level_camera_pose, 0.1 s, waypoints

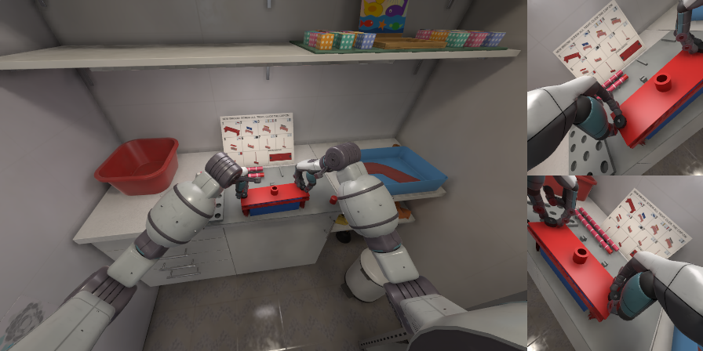R 177 560 550, 0 100 -1, -54 1 84, 19, tips 21 37 153, 30 78 155, 6 75 154. L -92 557 507, -1 100 0, -4 0 -100, 1, tips 10 -44 153, 34 -75 155, 9 -55 90. Base. Head -8 42. Camera 1551, 0 67 74, 100 0 0
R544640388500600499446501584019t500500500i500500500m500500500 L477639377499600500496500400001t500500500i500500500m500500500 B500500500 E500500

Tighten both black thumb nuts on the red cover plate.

R544640387500600499446501584005t502516495i499490497m500496498 L477639377499600500496500400000t494498501i505503500 E502500
